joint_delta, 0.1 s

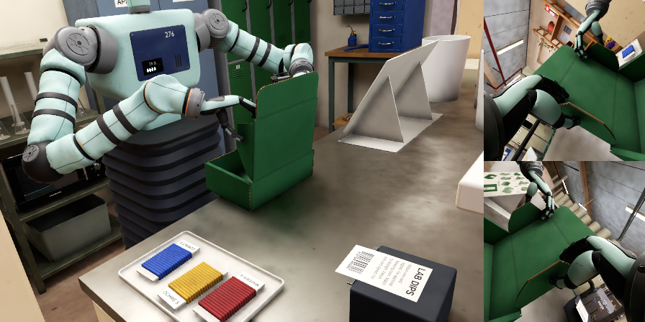R joints 28 41 -27 124 52 -57 26, 469 -85 192, 46 31 -84, 57 62 54, 36, tips 11 14 104, 18 62 105, 3 63 105. L joints 32 51 -31 118 68 -43 11, 482 105 192, 41 -36 -84, -48 69 -54, 39, tips 12 -12 105, 18 -63 105, 4 -63 105. Torso joints 371. Base. Camera 1008 -653 456, -65 65 -39, 73 68 -9

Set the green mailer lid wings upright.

R501502500500504502498499t501501500i500501500m500501500 L500502499500504502497497t503497500i500500500m500499500 B500500500
